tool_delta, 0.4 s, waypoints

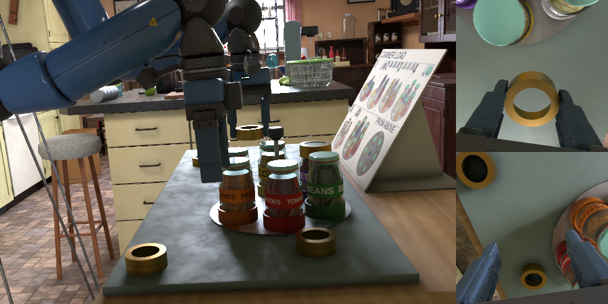R -28 158 666, 4 100 -1, 11 0 99, 75. L 33 161 964, 0 100 0, -100 0 9, 55. Base. Camera 290, -1 20 98, 100 7 0

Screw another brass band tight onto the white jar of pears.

R579444537500503514500 L600519483499500423490 B500499500
